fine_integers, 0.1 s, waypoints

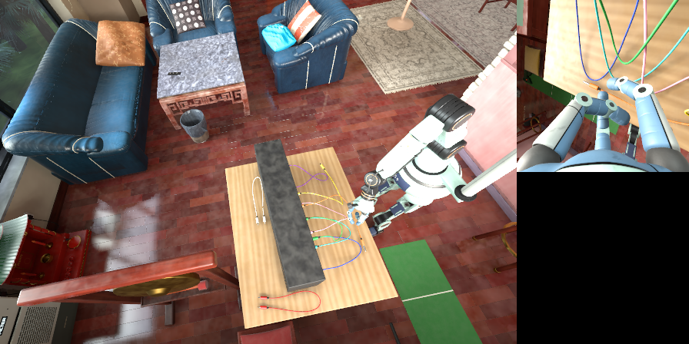R 486 208 121, 35 46 -81, -28 -77 -57, 23, tips 0 28 103, 13 8 146, -13 8 147. Base. Camera 932 465 1254, -4 -51 -86, -97 24 -9
48641,20792,12069,-25060,5136,-3571,2335,0,2844,10271,1277,823,14633,-1320,794,14657,0,0,0

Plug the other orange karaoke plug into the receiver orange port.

46102,23585,8504,-25038,2623,-1576,2309,0,2835,10302,1218,938,14657,-1306,852,14659,7,-13,0
